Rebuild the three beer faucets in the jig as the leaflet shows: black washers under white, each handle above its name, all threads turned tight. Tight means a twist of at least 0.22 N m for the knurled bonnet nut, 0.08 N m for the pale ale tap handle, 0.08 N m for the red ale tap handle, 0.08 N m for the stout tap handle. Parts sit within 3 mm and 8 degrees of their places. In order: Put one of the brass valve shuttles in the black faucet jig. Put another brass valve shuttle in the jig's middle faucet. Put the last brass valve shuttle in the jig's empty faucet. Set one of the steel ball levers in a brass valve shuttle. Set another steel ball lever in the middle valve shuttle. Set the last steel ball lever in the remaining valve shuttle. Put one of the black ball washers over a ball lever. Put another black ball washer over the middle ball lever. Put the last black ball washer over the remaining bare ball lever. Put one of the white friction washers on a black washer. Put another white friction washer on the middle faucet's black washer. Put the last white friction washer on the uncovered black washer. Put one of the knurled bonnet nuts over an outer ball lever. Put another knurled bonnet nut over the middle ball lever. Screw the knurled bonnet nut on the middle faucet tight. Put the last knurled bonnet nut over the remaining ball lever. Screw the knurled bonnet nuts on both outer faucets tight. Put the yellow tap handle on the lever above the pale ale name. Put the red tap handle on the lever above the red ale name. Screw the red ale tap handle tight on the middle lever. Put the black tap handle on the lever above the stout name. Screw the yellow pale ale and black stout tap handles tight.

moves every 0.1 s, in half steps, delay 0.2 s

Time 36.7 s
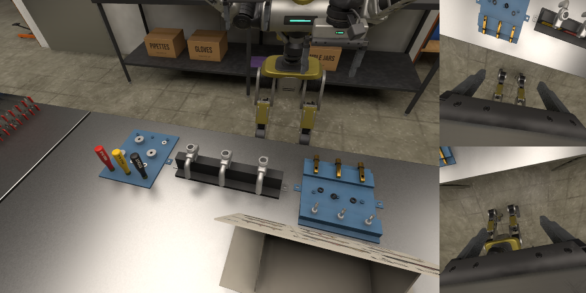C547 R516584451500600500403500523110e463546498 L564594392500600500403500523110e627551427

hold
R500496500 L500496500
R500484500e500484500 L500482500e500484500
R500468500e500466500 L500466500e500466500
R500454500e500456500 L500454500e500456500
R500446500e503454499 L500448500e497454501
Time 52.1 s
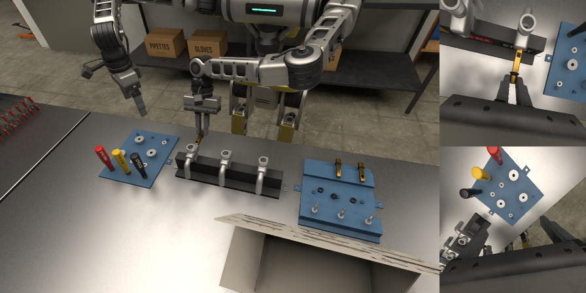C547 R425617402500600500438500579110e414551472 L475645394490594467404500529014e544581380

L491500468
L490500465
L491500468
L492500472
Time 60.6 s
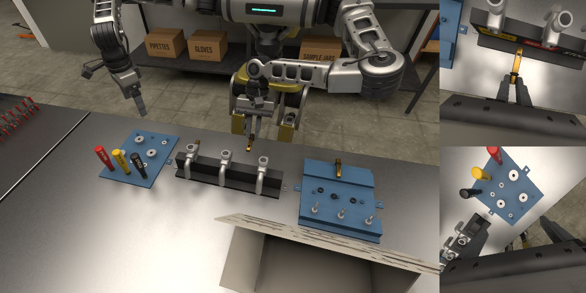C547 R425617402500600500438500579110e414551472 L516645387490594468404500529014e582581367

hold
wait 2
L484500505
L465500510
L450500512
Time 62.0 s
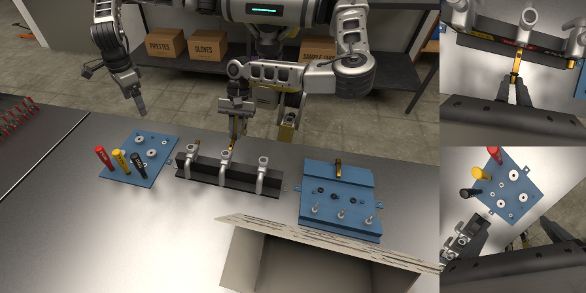C547 R425617402500600500438500579110e414551472 L502645388490594468404500529014e568582369

hold
hold
hold
L495500488
L493500477
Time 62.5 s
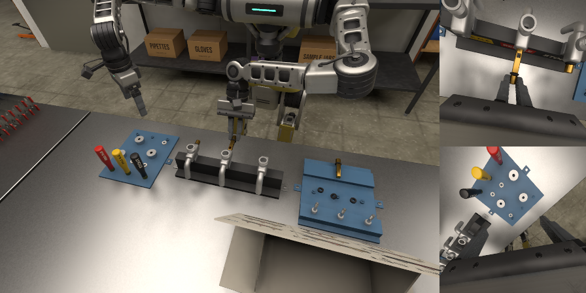C547 R425617402500600500438500579110e414551472 L501645386490594467404500529014e569581369

L491500468
L490500465
L489500467
L492500472
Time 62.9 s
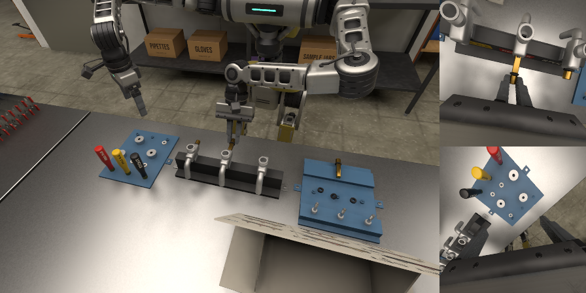C547 R425617402500600500438500579110e414551472 L500645382490594467404500529014e570581369

L494500477
L496500484
L498500493
hold
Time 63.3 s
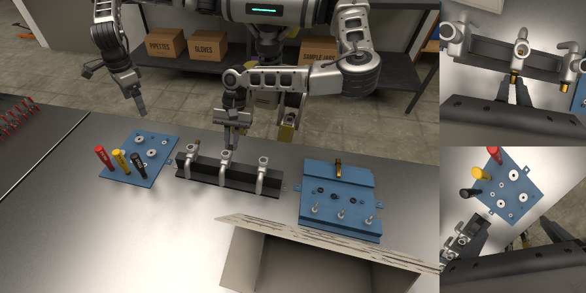C547 R425617402500600500438500579110e414551472 L498645376490594467404500529014e570580368

hold
L499500496498500499510
hold
L499500497
hold
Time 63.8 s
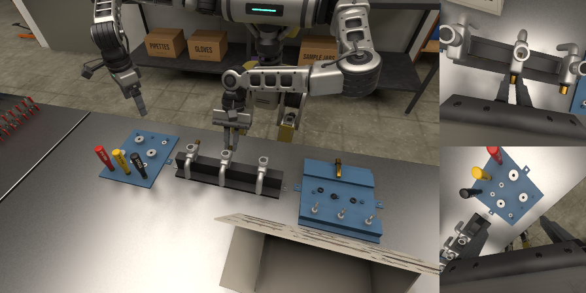C547 R425617402500600500438500579110e414551472 L498645375490594468404500529014e570580368

L501498503
L503488509
L509476519500500500506
L530470526501500498500
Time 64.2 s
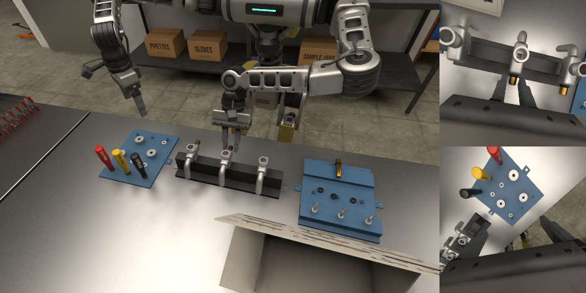C547 R425617402500600500438500579110e414551472 L498645375490594467404500529024e570580368

L552470527500498494500
L570478517495498484500
L580488506492500472500
L593494497490500465500
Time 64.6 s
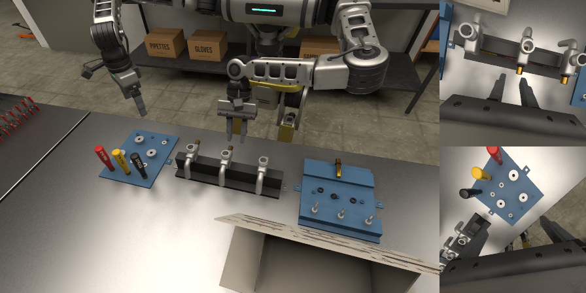C547 R425617402500600500438500579110e414551472 L504639380492594467404502529030e573577367

L605496493490500464500
Re499500502 L610498490490500464500e528466496
L610500490490500464500e519444500
L607502487490500465500e511446504
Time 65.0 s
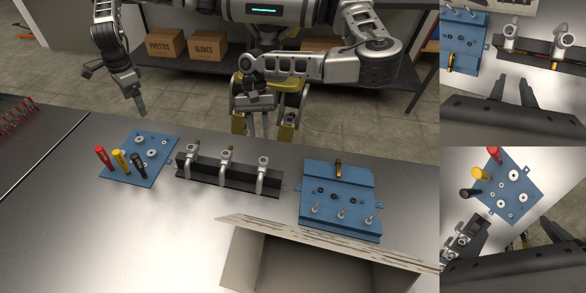C547 R425617402500600500438500579110e414551472 L521637380510592461407522528030e578573366

L603506486490500465500e518474501
L598514486490498465500e515500500
L594522487490498465500e513512498
L591532484493500477500e530512499
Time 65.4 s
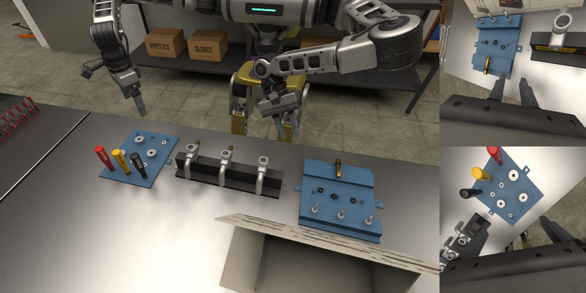C547 R425617402500600500438500579110e414551472 L547637377534581453417550526030e583563366

L589544483e558516501
L580552485501500498500e570530505
L567554485e563532507
L548544488
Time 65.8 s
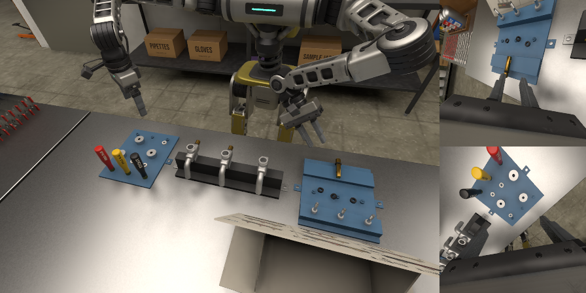C547 R425617402500600500438500579110e413551472 L567644374547572449427564522030e591566366

L530530492
L513514498
hold
L500500500
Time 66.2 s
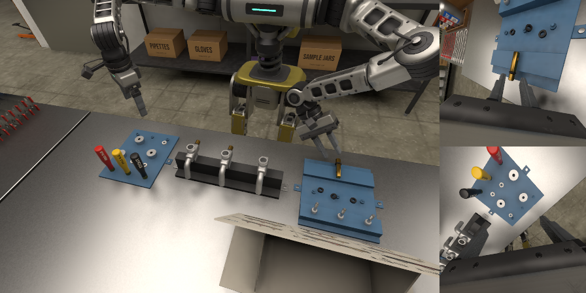C547 R425617402500600500438500579110e413551472 L578654371548572450427564522030e601571368

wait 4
L507508498500500500492
L514516496
L518522495
L517522493e517516505
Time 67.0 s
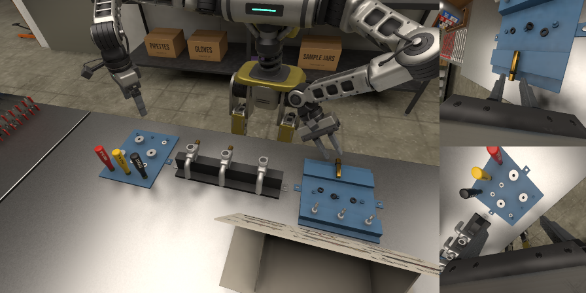C547 R425617402500600500438500579110e414551472 L579655371548572450427564522026e601572368

L514518496e525522508
L509512497e523518507
L505506497
hold
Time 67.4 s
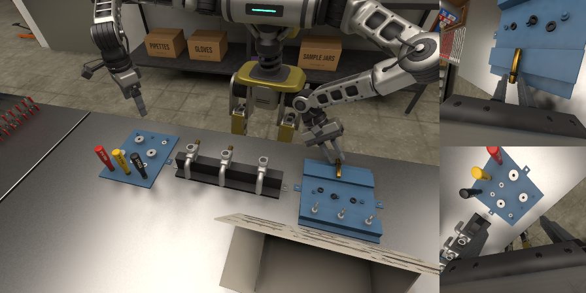C547 R425617402500600500438500579110e414551472 L582659370548572450427564523022e605575369

hold
L502502501500500500478
hold
hold
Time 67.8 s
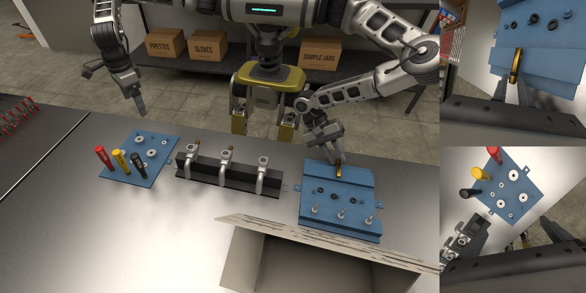C547 R425617402500600500438500579110e413551472 L583660369548572450427564522022e607576369

L500500500
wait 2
L500486500
L497470501
L484462505
